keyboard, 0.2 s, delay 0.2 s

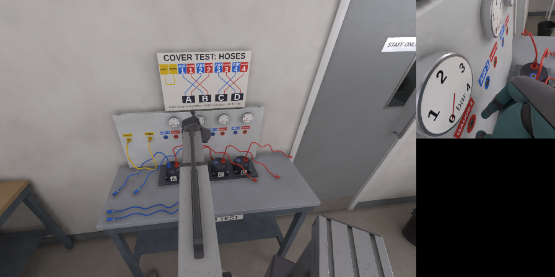R -49 614 900, -37 70 61, 93 33 17, 1, tips 11 35 121, 16 69 123, 7 33 70, -8 29 65, -19 29 62. Base. Head -64 35. Camera 1696, 0 58 82, 100 0 0

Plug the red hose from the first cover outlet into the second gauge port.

> d3 r8 s2 z7 thumb 1 0 -1 index 0 -2 0 middle 0 2 3 ring 0 1 0 little 0 1 2
